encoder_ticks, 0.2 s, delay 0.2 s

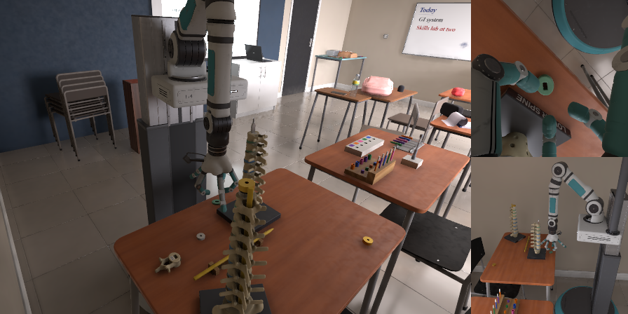R joints 10 44 136 -2 0 -97, 365 -54 43, -1 0 -100, 3 100 0, 46, tips 0 -31 132, 111 -36 131, 18 25 133, -18 25 133, -110 -36 132. Torso joints 764. Base. Camera 1040 -484 574, -72 54 -44, 58 81 5
2164,2546,3600,2030,2050,949,46,0,-31,132,111,-36,131,18,25,133,-18,25,133,-110,-36,132,764,0,0,2048

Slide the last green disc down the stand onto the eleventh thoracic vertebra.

2164,2555,3596,2029,2043,950,46,0,-31,132,113,-37,129,18,25,133,-19,25,133,-113,-37,128,764,0,0,2048
